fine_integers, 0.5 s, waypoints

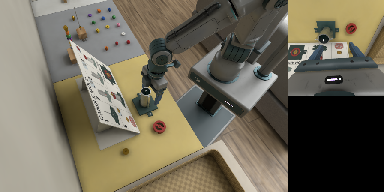R 480 -120 175, 12 0 -99, 24 97 3, 88. Camera 824 162 873, -38 -35 -85, -72 69 4
48023,-11962,17544,3640,29965,300,8769

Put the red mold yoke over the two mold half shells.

48095,-8855,17528,16160,25000,1980,8769
